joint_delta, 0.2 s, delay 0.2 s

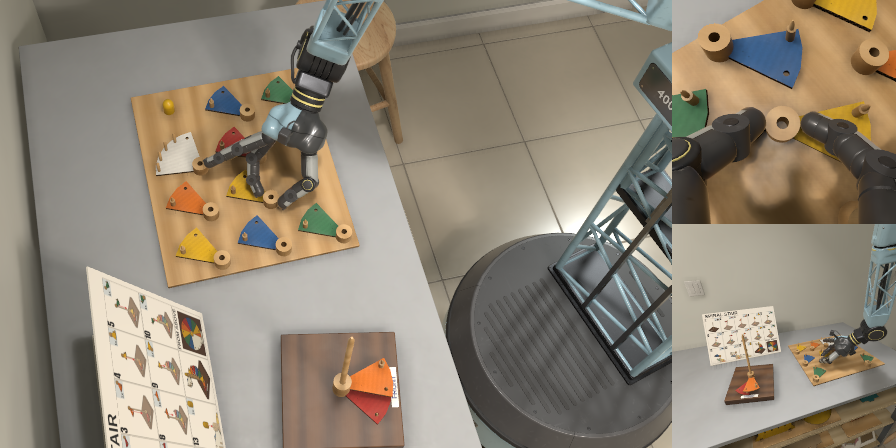R joints 41 79 -11 88 -91 -51 107, 638 -393 36, 55 38 -74, 60 -80 4, 29, tips 0 -28 176, 30 125 157, 0 25 178, -30 124 157. Torso joints 775. Camera 987 344 1433, -27 -39 -88, -88 47 6

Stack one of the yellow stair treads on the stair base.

R500502501500503502497480t500510497i500496504m500486496r500496504
